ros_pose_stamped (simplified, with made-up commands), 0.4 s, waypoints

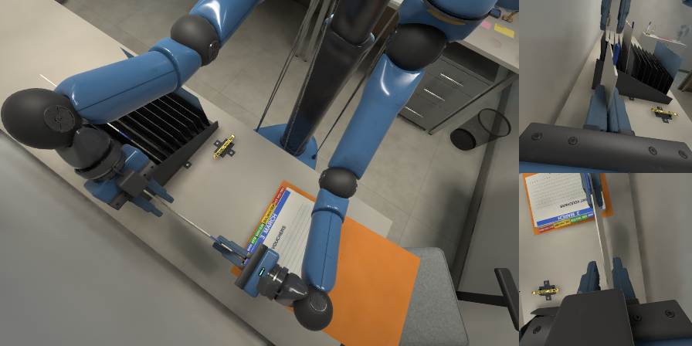R 699 73 292, -12 48 -87, 98 20 -2, 22. L 665 211 222, 19 -96 -18, -98 -20 3, 6. Base. Camera 681 260 760, -34 -19 -92, -69 71 11
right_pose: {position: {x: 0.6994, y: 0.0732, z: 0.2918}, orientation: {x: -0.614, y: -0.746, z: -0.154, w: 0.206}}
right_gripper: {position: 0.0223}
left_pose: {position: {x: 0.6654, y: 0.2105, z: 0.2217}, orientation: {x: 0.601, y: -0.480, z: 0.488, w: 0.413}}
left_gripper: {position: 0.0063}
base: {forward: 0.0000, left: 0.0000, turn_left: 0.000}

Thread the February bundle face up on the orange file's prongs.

right_pose: {position: {x: 0.6983, y: 0.0742, z: 0.2900}, orientation: {x: -0.614, y: -0.746, z: -0.153, w: 0.206}}
left_pose: {position: {x: 0.6701, y: 0.2094, z: 0.2244}, orientation: {x: 0.599, y: -0.480, z: 0.491, w: 0.412}}
left_gripper: {position: 0.0003}
base: {forward: 0.0000, left: -0.0001, turn_left: 0.000}
